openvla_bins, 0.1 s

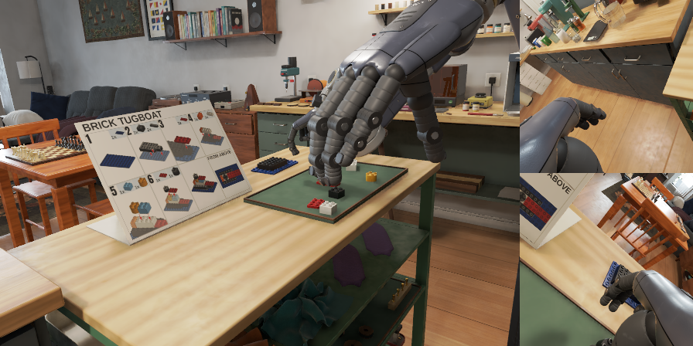R 139 -65 1243, 5 95 30, -82 -12 56, 51, tips 15 14 124, 23 80 125, 6 80 125, -10 41 66, -22 39 59. L 111 -14 374, 6 96 29, 96 -13 23, 96, tips 15 12 123, 21 -106 124, 4 -106 125, -13 -107 122, -28 -104 102. Base. Camera 396, -6 -96 -29

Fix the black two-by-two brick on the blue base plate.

130 129 123 127 115 124 135 128 128 128 128 128 128 128 128 128 128 128 128 128 128 128 128 128 128 128 128 128 255 128 128 128 128 128 128 128 128 128 128 128 128 128 128 128 128 128 128
